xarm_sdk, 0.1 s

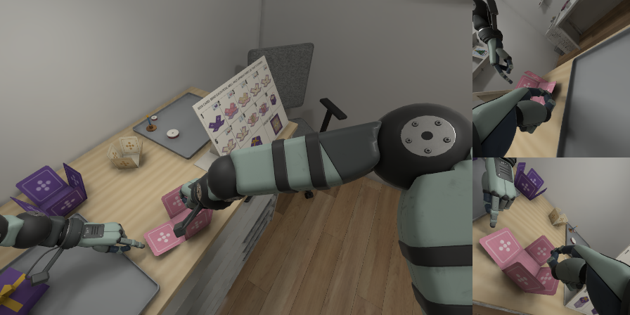R 422 149 113, 0 0 -100, 72 70 0, 0, tips 28 66 79, 24 93 102, 5 34 54, -8 31 49. L 333 336 28, 11 -10 -99, -37 92 -13, 0, tips 28 -65 79, 24 -92 102, 4 -34 54, -8 -31 50. Base. Camera 133 12 611, 69 8 -72, 12 -99 0
right.set_servo_cartesian([421.9, 149.5, 113.1, 180.0, 0.2, 134.3])
right.set_gripper_position(0)
right.move_thumb(27.6, 65.6, 79.0)
right.move_index(23.9, 92.6, 102.3)
right.move_middle(4.7, 34.1, 53.7)
right.move_ring(-8.1, 31.3, 49.5)
left.set_servo_cartesian([332.6, 336.3, 28.0, -172.5, 3.7, -157.7])
left.set_gripper_position(0)
left.move_thumb(27.7, -65.5, 79.1)
left.move_index(24.2, -92.0, 102.4)
left.move_middle(4.4, -33.7, 54.1)
left.move_ring(-8.1, -31.2, 49.8)
base.move(0.0, 0.0, 0.0)

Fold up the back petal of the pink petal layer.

right.set_servo_cartesian([422.0, 150.7, 112.2, 180.0, 0.2, 134.3])
right.move_thumb(27.6, 62.5, 82.6)
right.move_index(23.8, 92.5, 102.3)
right.move_middle(4.7, 33.6, 55.2)
right.move_ring(-7.9, 31.7, 50.0)
left.set_servo_cartesian([332.9, 337.2, 27.5, -172.5, 3.7, -157.6])
left.move_thumb(27.5, -65.5, 79.7)
left.move_index(24.2, -91.9, 102.5)
left.move_middle(4.4, -33.3, 54.4)
left.move_ring(-8.1, -31.1, 49.6)
